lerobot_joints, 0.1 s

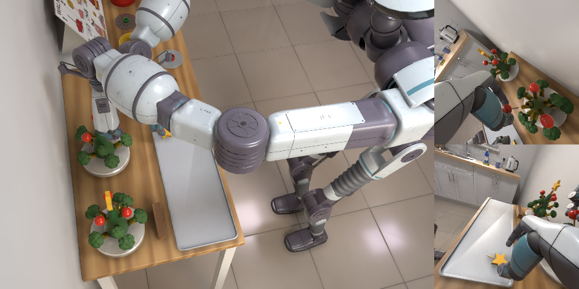R joints 106 50 -101 94 122 -53 -47, 660 -155 68, -26 5 -97, 20 98 0, 30, tips 21 23 153, 22 93 155, 9 54 93. L joints 115 3 -96 58 87 -108 132, 809 -80 199, -23 -24 -94, -11 -96 27, 10, tips 21 -37 153, 23 -79 154, 9 -55 79. Torso joints 468. Base. Camera 788 673 1279, -20 -49 -85, -96 26 8
{"right_j1.pos": 105.6, "right_j2.pos": 50.1, "right_j3.pos": -101.3, "right_j4.pos": 93.6, "right_j5.pos": 122.1, "right_j6.pos": -53.2, "right_j7.pos": -47.0, "right_grip.pos": 25, "right_thumb_x.pos": 21.2, "right_thumb_y.pos": 22.8, "right_thumb_z.pos": 153.4, "right_index_x.pos": 21.6, "right_index_y.pos": 92.8, "right_index_z.pos": 154.7, "right_middle_x.pos": 8.7, "right_middle_y.pos": 54.0, "right_middle_z.pos": 92.6, "left_j1.pos": 115.4, "left_j2.pos": 3.5, "left_j3.pos": -96.2, "left_j4.pos": 58.5, "left_j5.pos": 86.7, "left_j6.pos": -108.0, "left_j7.pos": 131.9, "left_grip.pos": 8, "left_thumb_x.pos": 21.4, "left_thumb_y.pos": -37.3, "left_thumb_z.pos": 153.1, "left_index_x.pos": 23.3, "left_index_y.pos": -79.3, "left_index_z.pos": 154.4, "left_middle_x.pos": 9.1, "left_middle_y.pos": -55.4, "left_middle_z.pos": 78.9, "t1.pos": 468.0, "forward.pos": 0.0, "left.pos": 0.0, "turn_left.pos": 0.0}

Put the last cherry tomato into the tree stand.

{"right_j1.pos": 105.7, "right_j2.pos": 50.2, "right_j3.pos": -101.2, "right_j4.pos": 93.7, "right_j5.pos": 122.1, "right_j6.pos": -53.1, "right_j7.pos": -47.0, "right_grip.pos": 26, "right_thumb_x.pos": 21.3, "right_thumb_y.pos": 22.8, "right_thumb_z.pos": 153.5, "right_index_x.pos": 21.5, "right_index_y.pos": 92.9, "right_index_z.pos": 154.7, "right_middle_x.pos": 8.7, "right_middle_y.pos": 54.1, "right_middle_z.pos": 92.7, "left_j1.pos": 116.2, "left_j2.pos": 3.1, "left_j3.pos": -97.8, "left_j4.pos": 57.6, "left_j5.pos": 88.9, "left_j6.pos": -107.3, "left_j7.pos": 132.7, "left_grip.pos": 0, "left_thumb_x.pos": 21.5, "left_thumb_y.pos": -45.2, "left_thumb_z.pos": 151.3, "left_index_x.pos": 24.2, "left_index_y.pos": -72.1, "left_index_z.pos": 152.6, "left_middle_x.pos": 9.1, "left_middle_y.pos": -55.4, "left_middle_z.pos": 78.8, "t1.pos": 468.1, "forward.pos": 0.0, "left.pos": 0.1, "turn_left.pos": 0.0}
